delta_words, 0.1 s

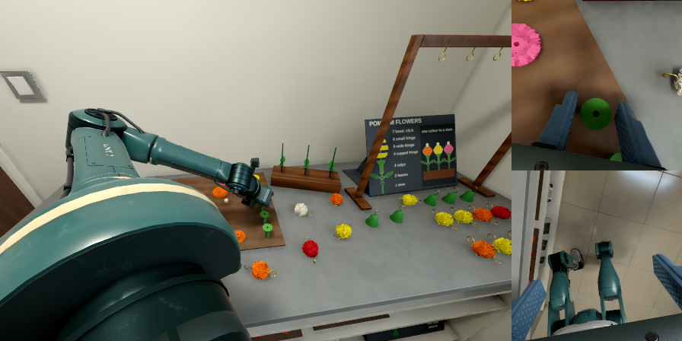R 380 122 -5, 0 100 0, 58 0 -82, 110. L 22 445 501, 30 82 49, 86 -2 -50, 40. Base. Head 55 32. Camera 497, 0 54 84, 100 0 0

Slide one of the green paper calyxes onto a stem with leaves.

L left 1 close 4 B500500500
